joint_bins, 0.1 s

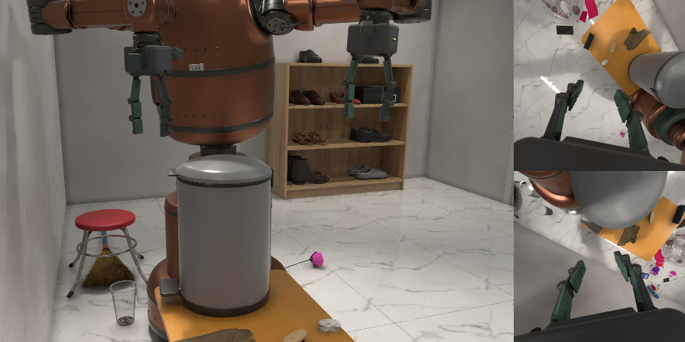R joints 93 21 -73 100 84 -91 98, 529 128 781, -1 0 -100, 2 100 0, 68. L joints -42 84 51 124 93 -88 7, 368 592 827, 3 -2 -100, -20 -98 1, 72. Torso joints 249. Camera 1432 834 918, -88 -42 -21, -43 90 1

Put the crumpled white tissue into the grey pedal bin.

123 125 127 121 126 132 135 51 127 128 119 129 123 138 121 133 127
